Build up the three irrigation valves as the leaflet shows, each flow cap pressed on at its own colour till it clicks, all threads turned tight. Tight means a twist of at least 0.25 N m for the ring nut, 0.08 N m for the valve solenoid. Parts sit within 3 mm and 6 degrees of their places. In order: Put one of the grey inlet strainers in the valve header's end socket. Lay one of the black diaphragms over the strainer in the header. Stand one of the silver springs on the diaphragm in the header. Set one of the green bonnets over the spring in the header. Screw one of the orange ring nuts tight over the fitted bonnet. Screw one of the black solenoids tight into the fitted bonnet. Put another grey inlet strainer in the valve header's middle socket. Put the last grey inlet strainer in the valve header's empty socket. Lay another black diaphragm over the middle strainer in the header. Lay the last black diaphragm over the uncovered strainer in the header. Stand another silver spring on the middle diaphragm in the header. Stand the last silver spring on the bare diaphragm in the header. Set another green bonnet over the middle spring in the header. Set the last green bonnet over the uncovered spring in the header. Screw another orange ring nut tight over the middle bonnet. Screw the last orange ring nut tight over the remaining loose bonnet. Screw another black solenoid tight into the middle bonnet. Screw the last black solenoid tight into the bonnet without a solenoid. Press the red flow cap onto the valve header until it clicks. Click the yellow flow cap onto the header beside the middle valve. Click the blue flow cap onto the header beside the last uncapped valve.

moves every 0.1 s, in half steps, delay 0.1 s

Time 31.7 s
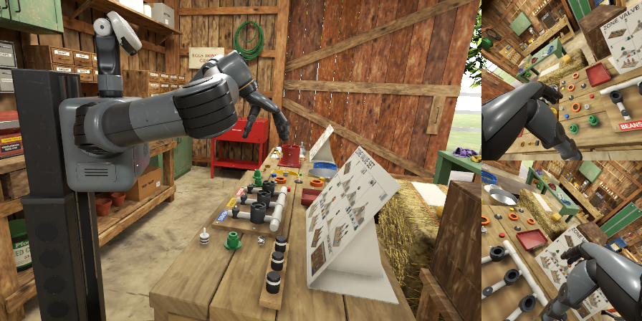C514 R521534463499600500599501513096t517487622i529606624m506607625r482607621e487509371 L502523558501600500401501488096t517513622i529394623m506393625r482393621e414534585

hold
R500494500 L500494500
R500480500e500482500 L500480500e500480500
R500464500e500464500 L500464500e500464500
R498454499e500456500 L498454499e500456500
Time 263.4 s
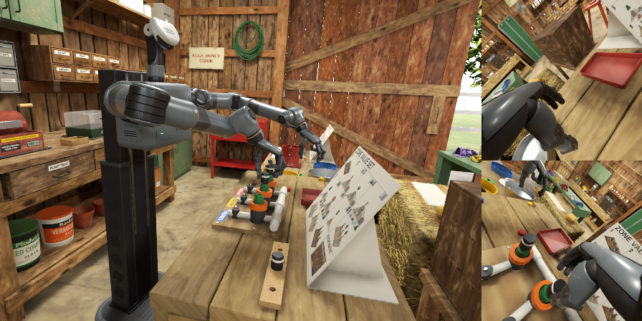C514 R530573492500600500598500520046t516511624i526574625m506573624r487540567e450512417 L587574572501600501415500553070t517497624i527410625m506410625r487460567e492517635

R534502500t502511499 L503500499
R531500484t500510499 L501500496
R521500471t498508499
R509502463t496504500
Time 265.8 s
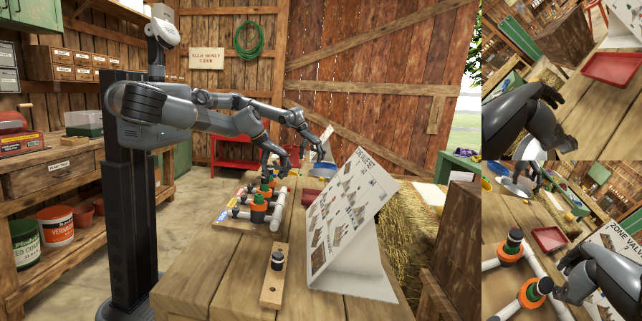C514 R529572485500600500598500520036t515521623i526574625m506573624r487540567e444511413 L587574572500600500415500553070t517497624i527410625m506410625r487460567e493517635

R483510528t502499500
hold
L501500498
hold
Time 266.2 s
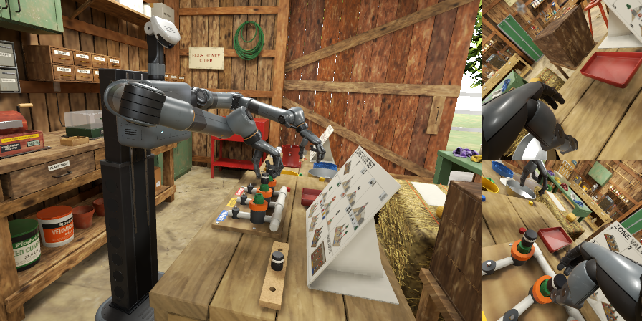C514 R527573488500600500598500520038t516519623i526574625m506573624r487540567e445512414 L588575572500600500415500553070t517497624i527410625m506410625r487460567e492516635

hold
hold
R500502500t500505500i499495500m500495500
Rt500511500i499489500m500489500
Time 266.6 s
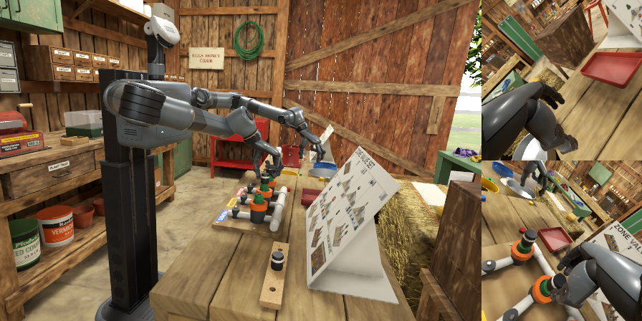C514 R527573488500600500598500520037t516520623i526574625m506573624r487540567e445512414 L587574572500600500415500553070t517497624i527410625m506410625r487460567e492516635

R500502500t500512500i499488500m500489500
R500502500t500501500i500501500m500501500
R502504501t501505498i500503499m500503499r500500499
R504506501500502500500t502510497i500499498m500500498r500500497
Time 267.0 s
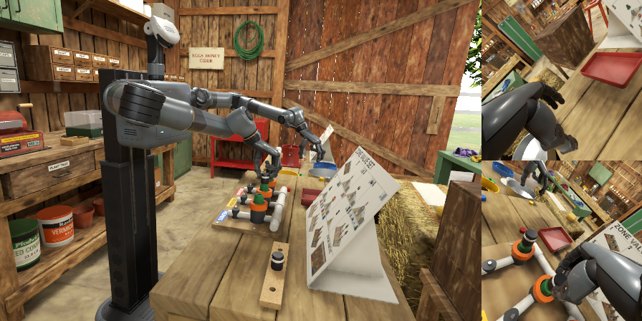C514 R527574488500600500598500520026t516524624i525566625m506566624r487540567e445512414 L587574572501600500415500553070t517497624i527410625m506410625r487460567e492516635

R503504499500516500500t502515496i500495498m500496498
R503500499500530500500r500500497
R504500501500538500500t502516496i500495499m500495499r500500497
R506500502500544500500i500494499r500500497
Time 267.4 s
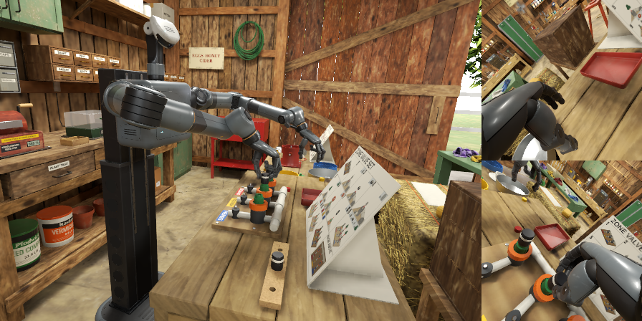C514 R526574488499600500600501505022t516526623i525565623m506565623r487540563e447514415 L587574572501600500415500553070t517497624i527410625m506410625r487460567e492516635

R504500499501546498500r500500497e527506518
R504500499499546497500t504516496r500500497
R504500499498546499500t505516496
R504500499500546500500t506516496r500501498
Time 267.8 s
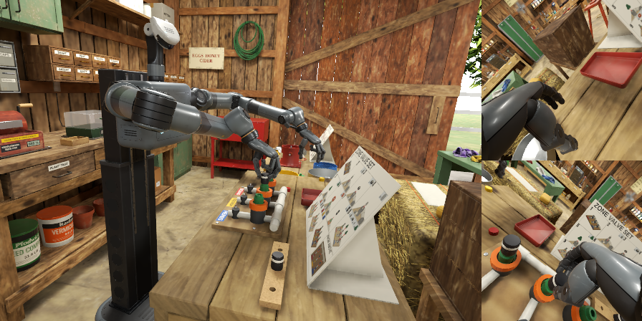C514 R526574488500600500596500471021t513526623i525564624m506564623r487540559e453516420 L587574572501600500415500553070t517497624i527410625m506410625r487460567e492516635

R504500499500534500500r500501498
R504500499500522500500
R504500499500518500500
R500500500500496500500t509516496r500501499
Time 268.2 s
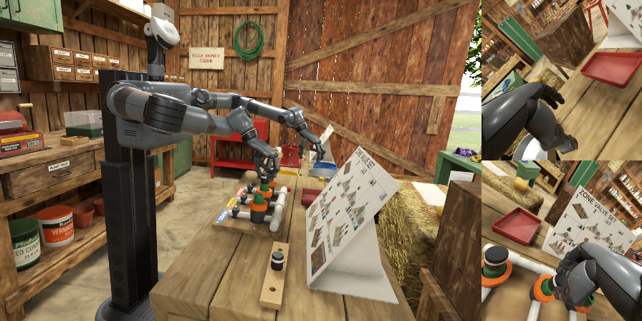C514 R527574488500600500586500450021t512526623i525564624m506564623r487541557e456518423 L587574572501600500415500553070t517497624i527410625m506410625r487460567e492516635

hold
hold
hold
hold
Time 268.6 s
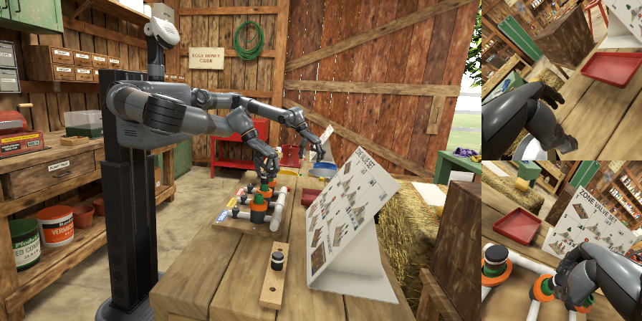C514 R526574488500600500589500454022t514526623i525565624m506564623r487542556e455517422 L587574572501600500415500553070t517497624i527410625m506410625r487460567e492516635

R504502501t505510498i500496499m500497499
Rt501502500i500499500m500499500
R502500501t500499500i500501500m500501500
R502496501t500499500i500502500m500502500
R502478501t501499500i500503500m500503500
R499460496t501498500i500503500m500503500
R498464463500496500500t502494500i501507501m500508501r500499502
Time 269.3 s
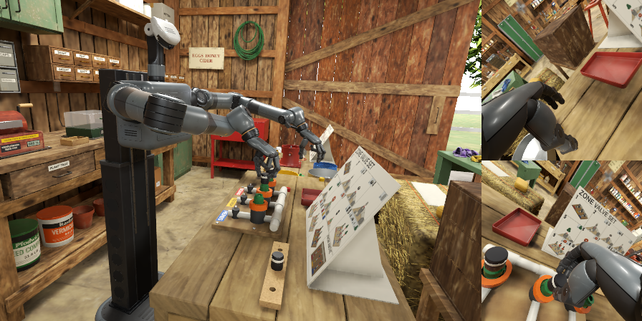C514 R527570488500600500589500454028t514523623i525567624m506567623r487542556e455516422 L588574572500600500415500553070t517497624i527410625m506410625r487460567e492516635

R498482429500490500500t502493500i501508501m500509501r500499505e445478457
R499504408500488500500i501507501m500508501r500498506e433484450
R500520400500486500500i500504500r500499506e425494454
R501526398500486500500t501499500m500502500r500500505e425498460
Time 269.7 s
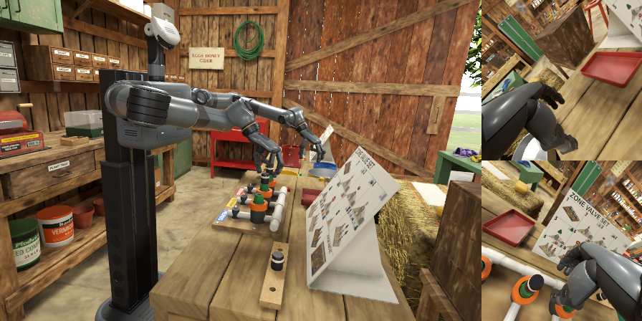C514 R527569472500600500592500461042t516517623i526575625m506575624r487540562e441512412 L587574572500600500415500553070t517497624i527410625m506410625r487460567e492517635

R501528398500488500500i500501500r500500504e429494468
R500526400500488500500i500501500
R498526399500488500500
R499526397500488500500
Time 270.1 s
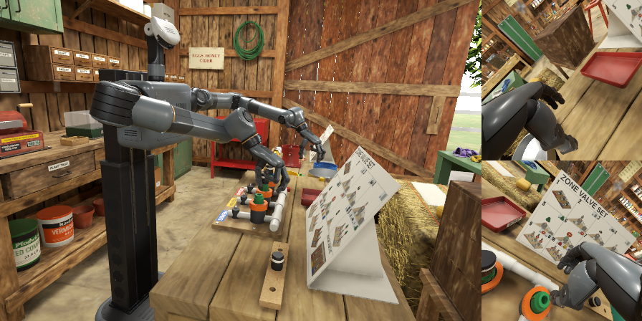C514 R527575450499600500596501470044t517516623i526577625m506577624r487540566e427511406 L587574572500600500415500553070t517497624i527410625m506410625r487460567e492516635

R498526399500486500500
R500526400500486500500
R500526400500488500500e472490494
R500526400500488500500e482490498
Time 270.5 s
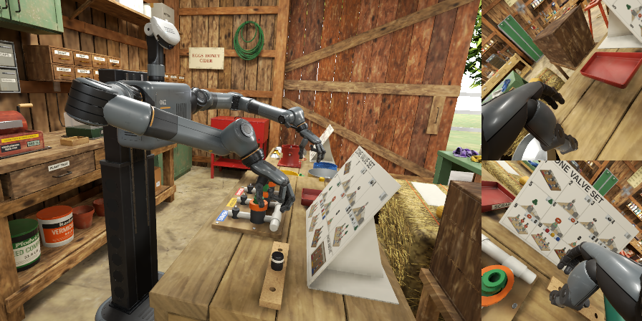C514 R527581427499600500598501481044t517516623i526577625m506577624r487540566e419510404 L587574572501600500415500553070t517497624i527410625m506410625r487460567e492516635

R500528400499488497500e492498499
R499528402501488498500
R499526408500488500500
R499532432
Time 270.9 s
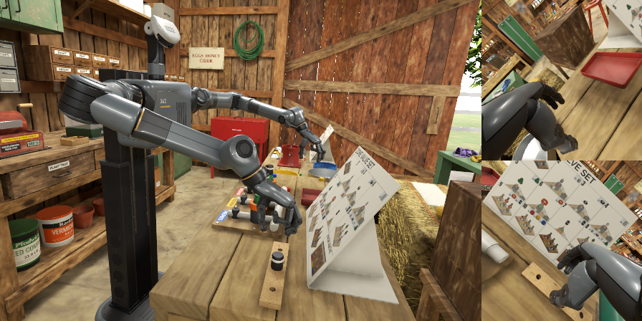C514 R527587405500600501599500490044t517516623i526577625m506577624r487540566e418510404 L587574572500600500415500553070t517497624i527410625m506410625r487460567e492516635

R501530462498496499500
R500520483
hold
hold
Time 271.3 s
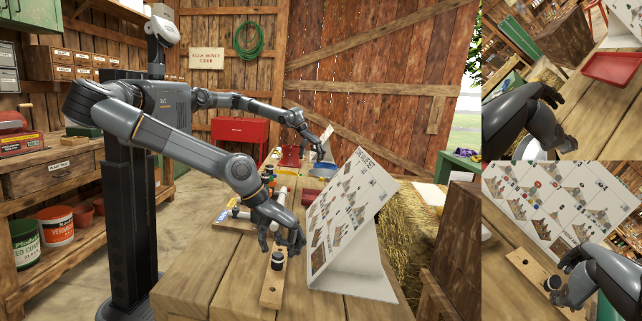C514 R528592397500600500600500493044t517516623i526577625m506577624r487540566e419512404 L588574572500600500415500553070t517497624i527410625m506410625r487460567e492516635

hold
hold
R502512501500498500500t500505501i500495500m500495500
R504524501
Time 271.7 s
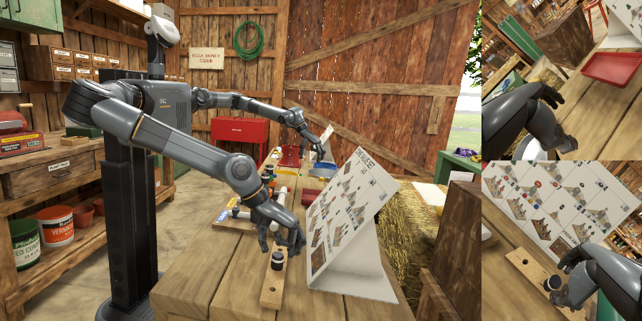C514 R528592398500600500600500493044t517516623i526577625m506577624r487540566e420512405 L587574572500600500415500553070t517497624i527410625m506410625r487460567e492516635

R504528501i500495500
R502524501t500505500i499495500m500495500
R499514502t500505500i499495500m500495500
Rt500505500i499494500
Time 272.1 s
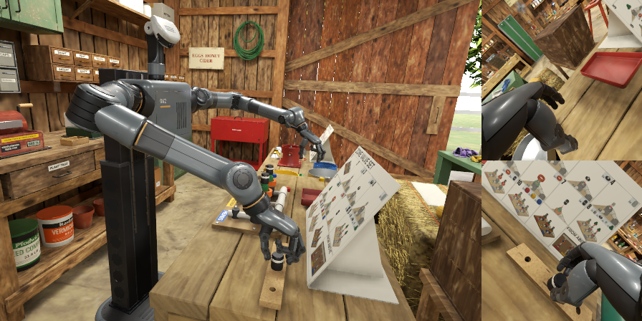C514 R528598398500600500600500494032t517522624i526570625m506570624r487540566e421515405 L588574572500600500415500553070t517497624i527410625m506410625r487460567e492516635

Rt500505500i499494500m500495500
Rt500502500i499494500m500495500
Rt500500499i500499499
Rt500505499i500497499m500500499
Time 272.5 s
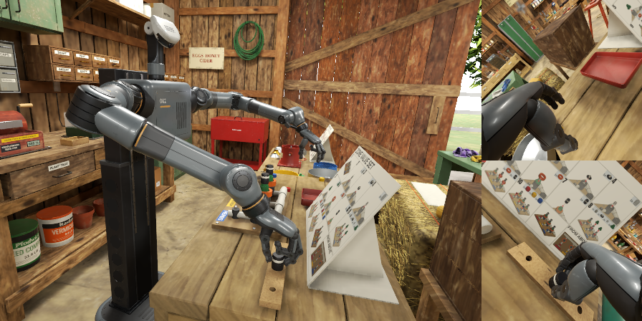C514 R528598398500600500600500494024t516524624i525564625m506565625r487540566e421515405 L588574572500600500415500553070t517497624i527410625m506410625r487460567e492516635

Rt501511498i500496499m500499499r500500499
Rt501516497i499494499m500497499r500500497
R500496500t502515496i499492498m500494498
R500476500m500493498r500500497
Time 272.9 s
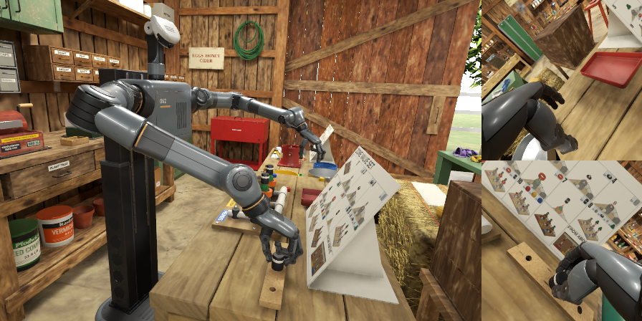C514 R528598398500600500600500494022t516527624i525565625m506566625r487540565e421515405 L587574572500600500415500553070t517497624i527410625m506410625r487460567e492516635

R500454506500498500500i499491497r500500497
R497442526500484500500
R492440546500472500500r500500497
R489448564500466500500
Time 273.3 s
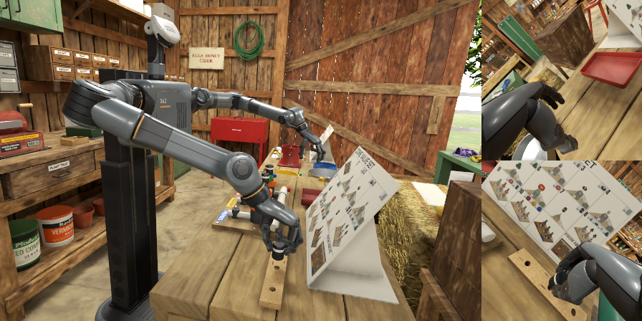C514 R528588402500600500600500502021t517527623i525564625m506565624r487540561e418509404 L588574572500600500415500553070t517497624i527410625m506410625r487460567e492516635

R490460573501464503500i499492498r500501497
R491468578501462503500
R490470579500462500500
R488470579500464500500r500501498e506484502
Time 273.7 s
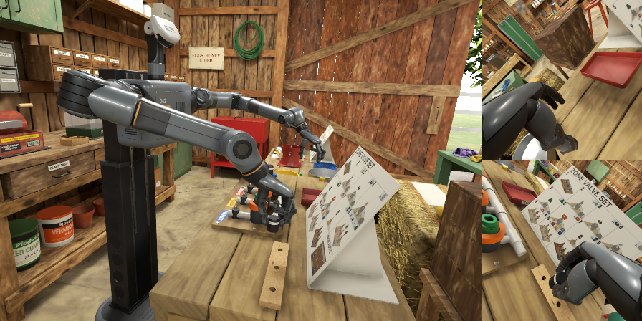C514 R525579418500600500596500529021t517527623i525565625m506565624r487541558e416506404 L588574572500600500415500553070t517497624i527410625m506410625r487460567e492516635

R488470579502464501500
R488470579502464501500
R490470579502464501500
R490470579501464503500
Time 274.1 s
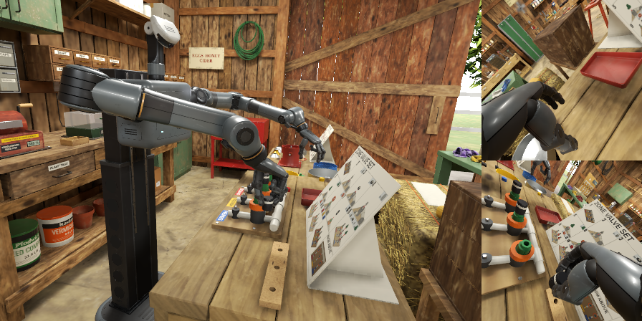C514 R523573435500600500584500554021t517527623i525565625m506565624r487542556e418504405 L587574572500600500415500553070t517497624i527410625m506410625r487460567e492516635

R490472579499464502500
R488476579500464500500
R489486577502466501500
R492506557502476501500e526504505
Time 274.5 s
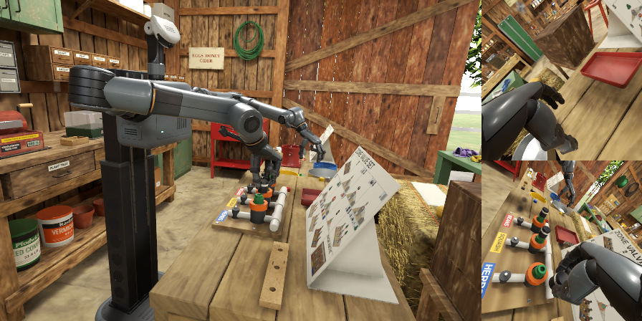C514 R520567453500600500566500575021t517527623i525565625m506565624r487542556e423504406 L588574572500600500415500553070t517497624i527410625m506410625r487460567e492516635

R496524535500488500500e516502504
R498520516e508508501
R499508504502500501500e502504501
Re502500501
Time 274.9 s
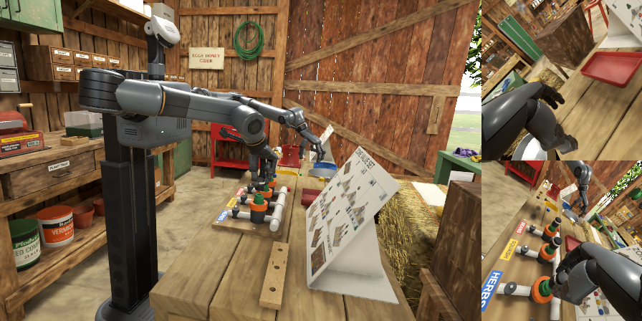C514 R519571460500600500559500580021t517527623i525565625m506565624r487542556e426505406 L588574572500600500415500553070t517497624i527410625m506410625r487460567e492516635

hold
hold
hold
R498504499501500496500
